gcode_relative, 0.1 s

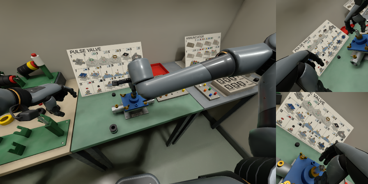R 513 -40 168, 5 -2 -100, 100 3 5, 42, tips 15 18 124, 26 76 125, 6 76 124, -13 42 61. L 418 241 219, 19 -5 -98, -95 24 -20, 46, tips 17 -4 124, 27 -89 125, 6 -44 75, -13 -40 66. Base. Head -8 45. Camera 130 -11 535, 70 -10 -71, -14 -99 0

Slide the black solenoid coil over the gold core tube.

T1 G91 G1 X-0.3 Y0.0 Z8.4 A0.0 B0.0 C0.0 S42.9
T1 M100 (ring) 0.0 -0.1 1.2
T2 G91 G1 X0.0 Y0.0 Z0.0 A0.0 B0.0 C0.0 S46.3
